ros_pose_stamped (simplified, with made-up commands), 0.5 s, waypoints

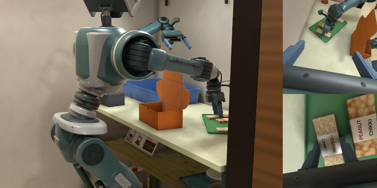R 608 -5 761, 21 -4 -98, -23 -97 -1, 44. L 577 296 1068, 0 -82 -58, -100 0 0, 110. Base. Camera -660 -1556 1231, 47 86 -18, 88 -48 0
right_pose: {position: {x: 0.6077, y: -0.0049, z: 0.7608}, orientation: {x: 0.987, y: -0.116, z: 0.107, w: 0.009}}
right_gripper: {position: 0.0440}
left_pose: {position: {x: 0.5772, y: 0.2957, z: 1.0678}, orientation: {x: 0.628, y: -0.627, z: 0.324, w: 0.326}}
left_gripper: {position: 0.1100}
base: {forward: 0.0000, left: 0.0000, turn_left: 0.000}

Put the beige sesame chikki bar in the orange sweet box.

right_pose: {position: {x: 0.5855, y: -0.0076, z: 0.8376}, orientation: {x: 0.992, y: -0.066, z: 0.107, w: 0.003}}
right_gripper: {position: 0.0366}
left_pose: {position: {x: 0.5773, y: 0.2958, z: 1.0677}, orientation: {x: 0.629, y: -0.627, z: 0.324, w: 0.326}}
base: {forward: -0.0001, left: 0.0000, turn_left: 0.000}
